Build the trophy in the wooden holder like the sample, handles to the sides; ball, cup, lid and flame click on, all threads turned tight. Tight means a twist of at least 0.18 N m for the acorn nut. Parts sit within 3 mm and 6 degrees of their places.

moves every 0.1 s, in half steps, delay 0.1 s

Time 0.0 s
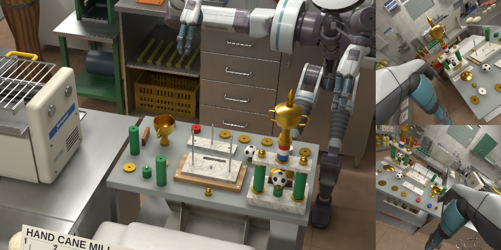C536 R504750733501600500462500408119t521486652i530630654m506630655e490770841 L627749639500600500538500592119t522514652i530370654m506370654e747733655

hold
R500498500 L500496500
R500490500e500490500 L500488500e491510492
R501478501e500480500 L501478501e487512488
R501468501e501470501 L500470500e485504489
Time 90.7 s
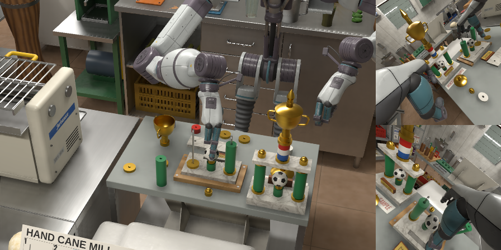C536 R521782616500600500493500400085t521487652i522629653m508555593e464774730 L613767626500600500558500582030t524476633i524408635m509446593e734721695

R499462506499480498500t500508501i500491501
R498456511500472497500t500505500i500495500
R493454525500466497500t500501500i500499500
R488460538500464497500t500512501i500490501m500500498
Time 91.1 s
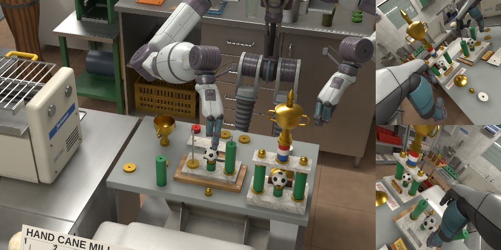C536 R521774618500600500510500401068t521498653i521617655m508555593e461770730 L613767626500600500558500582030t524476633i524408635m509446593e734721695

R487474551503462498500t500502500i500498500m500500499
R487486558503462498500t500504500i500496500
R496502560502464496500t500497499i500504499m500500501
R505514555502464496500
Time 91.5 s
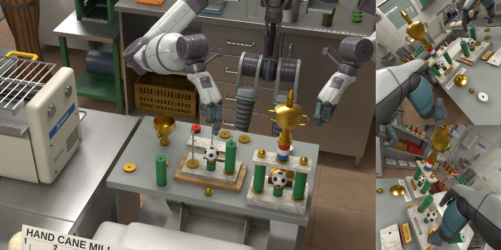C536 R519769629501600500537500407060t521503654i521612655m508555592e454767736 L613767626500600500558500582030t524476633i524408635m509446593e734721695

R515528546503462498500t500498500
R523542533503462498500i500501500
R527552520503462498500
R525556512503464498500
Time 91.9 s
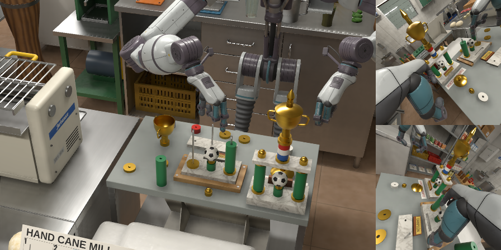C536 R522775638502600502561500421064t521501653i521615654m508555593e450769743 L613767626500600500558500582030t524476633i524408635m509446593e734721695

R522558507503464498500
R518560504503462498500
R512560504503462498500
R508558501503464498500
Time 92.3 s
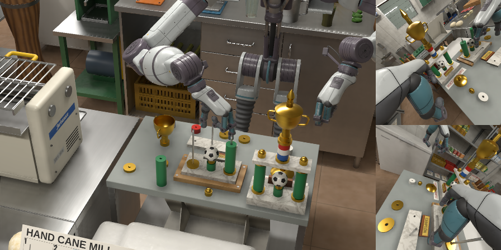C536 R527788640503600504581500441064t521501653i521615654m508555593e453772743 L613767626500600500558500582030t524476633i524408635m509446593e734721695

R507552500502468499500
R504546499503474500500
R502534499503482500500
R500524500502486499500
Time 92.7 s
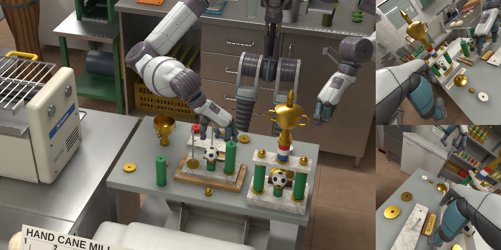C536 R528799640502600506592501461064t521501653i521615654m508555593e456774741 L613767626500600500558500582030t524476633i524408635m509446593e734721695

R500516500500492500500
R500510500500496500500
hold
hold
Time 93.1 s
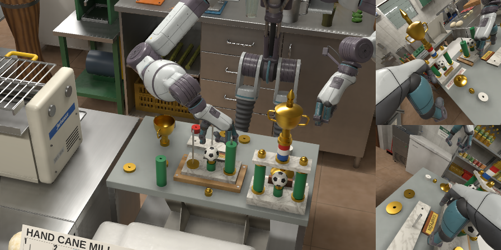C536 R528802640502600506594500466064t521501653i521615654m508555593e457774740 L613767626500600500558500582030t524476633i524408635m509446593e734721695

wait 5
R500516500
R498532501500502500500
R500538503
R498530501
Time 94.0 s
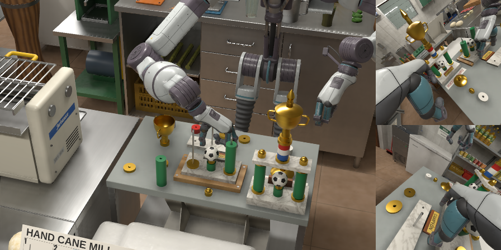C536 R528805640502600507594500465064t521501653i521615654m508555593e457776741 L613767626500600500558500582030t524476633i524408635m509446593e734721695

R500526500
R500526500
R500522500
R500518500
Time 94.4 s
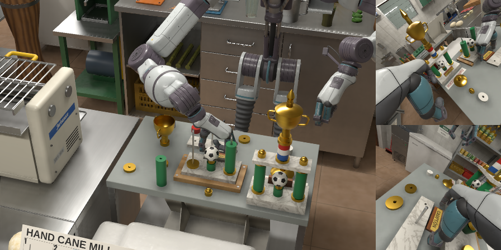C536 R528812640502600507594500465064t521501653i521615654m508555593e458778743 L613767626500600500558500582030t524476633i524408635m509446593e734721695

R500510500
R500504500
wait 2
R500504500t500503500i500496500
Rt500504500i500494500
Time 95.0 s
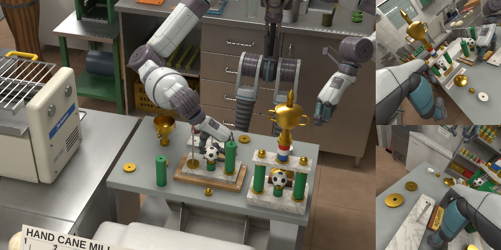C536 R528814640502600506594500465064t521501653i521615654m508555593e459779744 L613767626500600500558500582030t524476633i524408635m509446593e734721695

R500506500t500504500i500494500
Rt500504500i500493501
Rt500504500i500493501
Rt500505500
R497506500t500505500
hold
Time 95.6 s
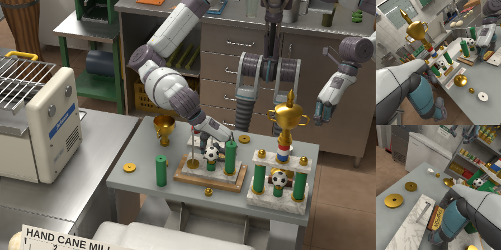C536 R528814640503600506594499465056t521507653i521611655m508555593e459779744 L613767626500600500558500582030t524476633i524408635m509446593e734721695

Rt500505500
hold
Rt500505500i501501500
R498504501t500505500
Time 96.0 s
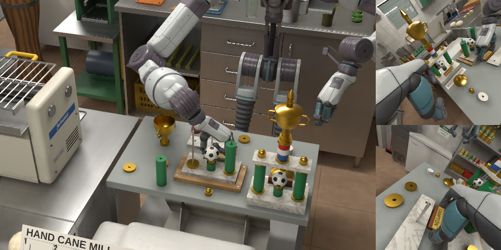C536 R528814640503600506594499465052t521510653i521610655m508555593e459779744 L613767626500600500558500582030t524476633i524408635m509446593e734721695

R498494501
R500482500t500504500
R502464499t500502500i500497500
R502450499500502500500t500507500i500490501m500500497
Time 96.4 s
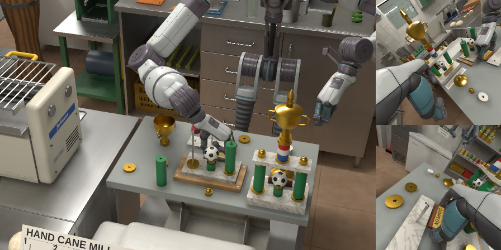C536 R528811640502600506594500465050t521514653i522612655m508555593e458778743 L613767626500600500558500582030t524476633i524408635m509446593e734721695

R507440500500512500500t501514499i501484500m500499496
R514436500500522500500t501516499i501483500m500500496
R527438496500530500500t501517499m500500496
R537444493500534500500t501518499i501484500m500500496
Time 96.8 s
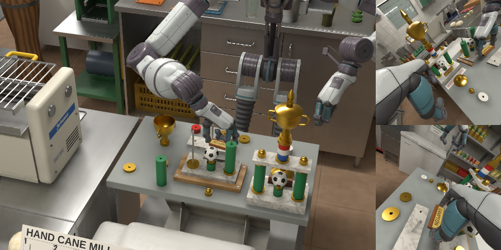C536 R530798640503600506589500454048t521514653i521609655m508554589e457775742 L613767626500600500558500582030t524476633i524408635m509446593e734721695

R549454493500536500500t501518498m500500496
R556462492500538500500m500500496
R563474495500538500500
R568482499498538501500m500500496
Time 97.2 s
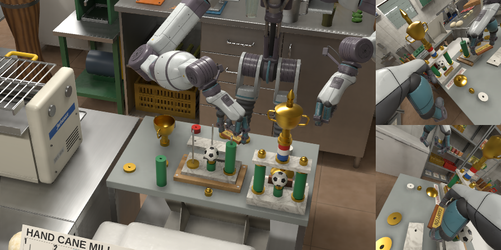C536 R541789638504600506573501432047t522514653i521609655m509554583e459776739 L613767626500600500558500582030t524476633i524408635m509446593e734721695

R567492504498538501500
R567500509499538498500
R566512514499538498500m500501498
R564522521498536501500
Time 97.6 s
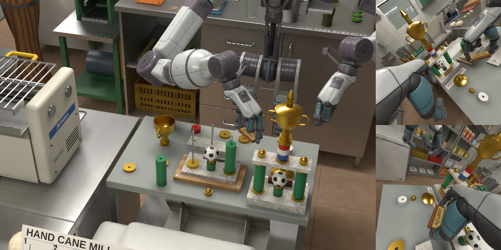C536 R555788639506600504551501414047t522514653i521609655m509555580e467780735 L613767626500600500558500582030t524476633i524408635m509446593e734721695

R557532526498536501500
R548540527498538501500
R540550528500538500500
R534554527500536500500
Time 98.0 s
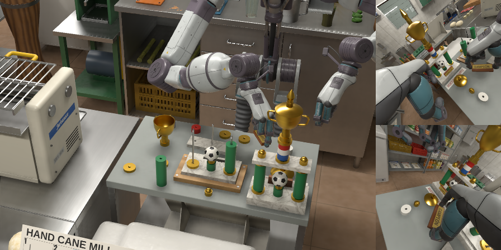C536 R567795644507600502525500403048t522514653i521609655m509555579e477789736 L613767626500600500558500582030t524476633i524408635m509446593e734721695

R526558523498534501500
R519558516498534501500
R511552512498528501500
R506540508500522503500
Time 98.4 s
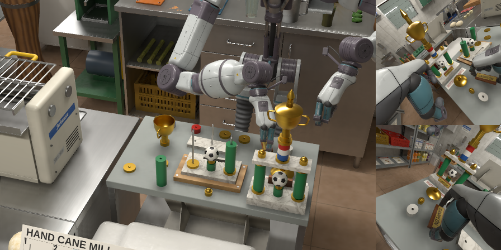C536 R572807649507600500499500400048t522514653i521609655m509555579e487799743 L613767626500600500558500582030t524476633i524408635m509446593e734721695

R502528503501512502500
R501520502500506500500
R500510500
hold
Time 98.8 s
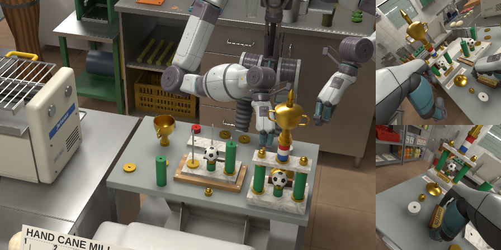C536 R573812649507600499490500400048t522514653i521609655m509555579e491802746 L613767626500600500558500582030t524476633i524408635m509446593e734721695

hold
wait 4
R500504500
R500508500
hold
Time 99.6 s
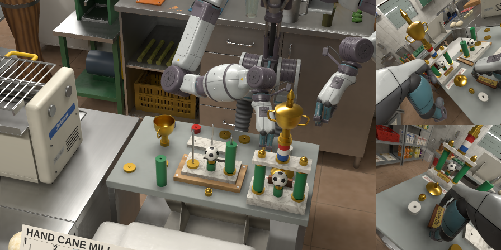C536 R573813649507600499490500400048t522514653i521609655m509555579e491802747 L613767626500600500558500582030t524476633i524408635m509446593e734721695

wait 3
Rt500513499i501487500
Rt500504500i500496500
Rt500499500i500501500
hold
Rt500499500
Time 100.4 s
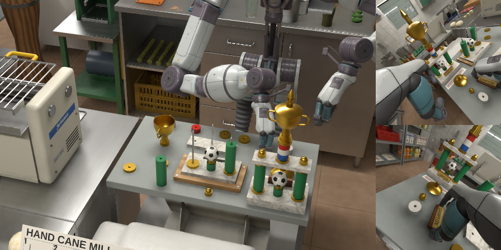C536 R573813649507600499490500400049t521513653i521610655m509555579e491803747 L613767626500600500558500582030t524476633i524408635m509446593e734721695

Ri500501500
Rt500497500i500503500
Rt500491500i500507500m500499504
Rt500488500i500508500m500500507
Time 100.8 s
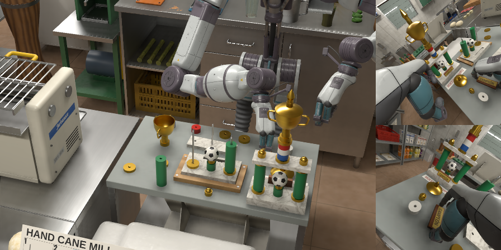C536 R573813649507600499490500400052t521512653i521612655m509555579e491803747 L613767626500600500558500582030t524476633i524408635m509446593e734721695

Ri500505500m500500507
Ri501500500m500500508
Ri500498500m500500507
Ri500497500m500500505
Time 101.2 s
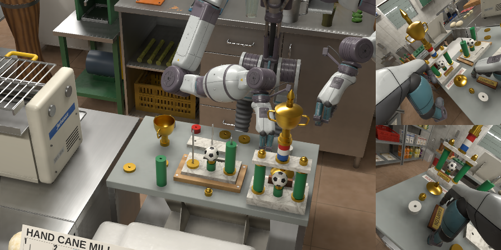C536 R573813649507600499490500400067t521500653i521619655m509555587e491803747 L613767626500600500558500582030t524476633i524408635m509446593e734721695

R497498500500500497500m500500503
R497498500499500491500e489498508
R496498501497500482500
R493502500497500475500
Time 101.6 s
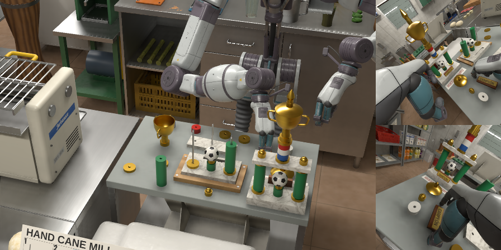C536 R572813649510600499490500400066t521500653i521616655m509555593e490803748 L613767626500600500558500582030t524476633i524408635m509446593e734721695

R490502500498500470500
R491504501497500465500
R491504501496500463500
R491506501495500462500
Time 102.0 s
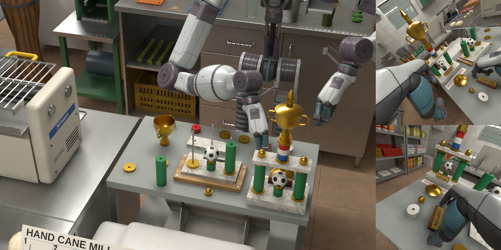C536 R572813649530595497490500400066t521500653i521616655m509555593e486805757 L613767626500600500558500582030t524476633i524408635m509446593e734721695

R490506500495500462500
R490506500495500462500
R492506499496502463500
R493508500496502463500
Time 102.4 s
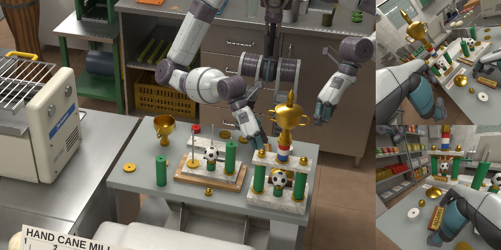C536 R571814649555583495490500400066t522499653i521616655m509555593e482807770 L613767626500600500558500582030t524476633i524408635m509446593e734721695

R494508499495500465500
R493506500497500468500e487498536
R496506501496500473500
R497504500496502481500
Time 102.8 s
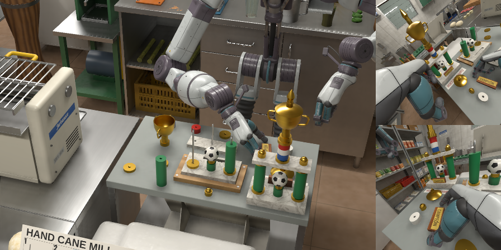C536 R570814649575566493490500401066t522499653i521616655m509555593e480807778 L613767626500600500558500582030t524476633i524408635m509446593e734721695

R497504500498502487500
R500502500500500493500
hold
R500500500
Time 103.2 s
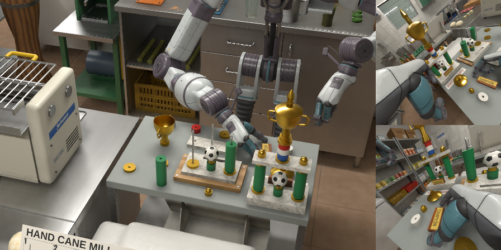C536 R570814649581558491489500401066t522499653i521616655m509555593e480807782 L613767626500600500558500582030t524476633i524408635m509446593e734721695

hold
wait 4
R499504498t500503500i500497500
R497504500500498500500t500505500i500496500
R497504500i500496500
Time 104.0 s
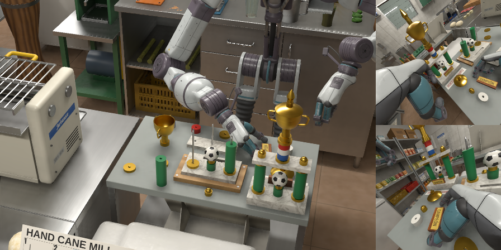C536 R570814648581558491489500401065t522500653i521615655m509555593e479807782 L613767626500600500558500582030t524476633i524408635m509446593e734721695

Rt499505500i500496500
Rt499505500i500495500
Rt498505500
Rt498505500i499495500
Rt498505500i499495500
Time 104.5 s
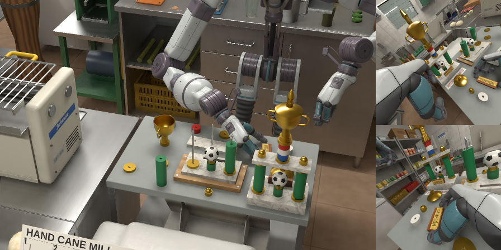C536 R569814648581558492490500400056t523506653i522610655m509555593e479806781 L613767626500600500558500582030t524476633i524408635m509446593e734721695

Ri499495500
Rt498504500i499495500
Rt499501500i500499500
R500502500t499508500i501492500m500500498
R501492502t499515500i501485500m500499496
R500480500t499520499i501481499
R498472497500494507500m500500496
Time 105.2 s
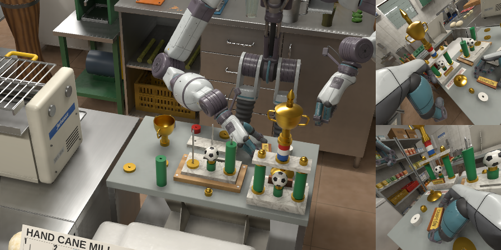C536 R569814649581558492490500400050t522510653i522606655m509554591e479807781 L613767626500600500558500582030t524476633i524408635m509446593e734721695

R497474495500488514500t501520499i501480499m500500496
R492474489501482519500i502480499m500500496
R486474483500478524500m500500496
R480472482501476529500
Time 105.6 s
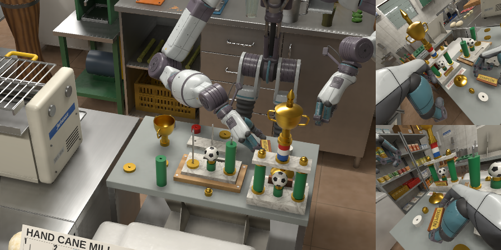C536 R568809648576565498498500400049t522510654i521605655m509554586e474803774 L613767626500600500558500582030t524476633i524408635m509446593e734721695

R477474482499474530500t502520498m500500496
R478476483498474528500
R478478483495474528500m500501497
R477480482494474529500
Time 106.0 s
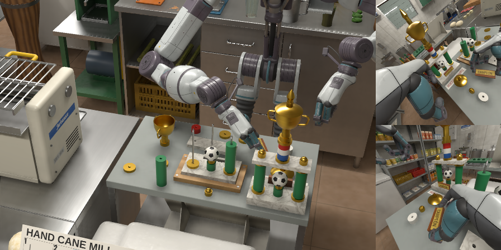C536 R563804644560579510517500401049t522511653i522605655m509554581e466793758 L613767626500600500558500582030t524476633i524408635m509446593e734721695

R477480482492474527500
R477482485492474527500
R477484485491474526500
R477486485488474525500
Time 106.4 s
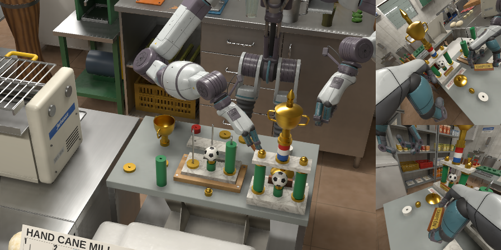C536 R557801641539591515535500406049t522511653i522605655m509555580e462783747 L613767626500600500558500582030t524476633i524408635m509446593e734721695

R475486486487474526500
R475488488487476526500
R474488487486476525500
R475492488485474523500
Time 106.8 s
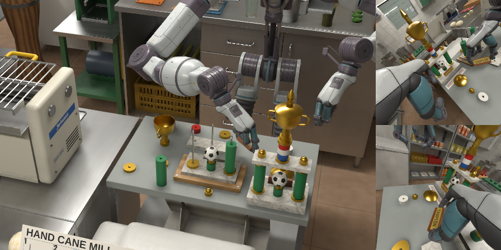C536 R551798638518598511553500415049t522511653i522605655m509555580e459776740 L613767626500600500558500582030t524476633i524408635m509446593e734721695

R472492488483474522500
R471494491483476522500
R471494491481476521500
R473498492479474519500
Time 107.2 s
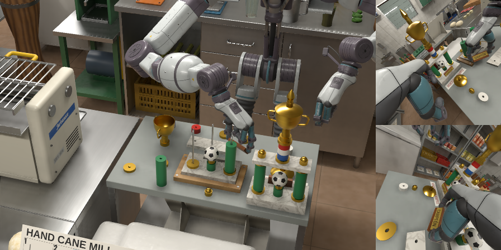C536 R545797635500600501568500426049t522511653i522605655m509555580e455770737 L613767626500600500558500582030t524476633i524408635m509446593e734721695

R471500494479474519500
R469500495478474518500
R469502495477474516500
R468508496477476516500
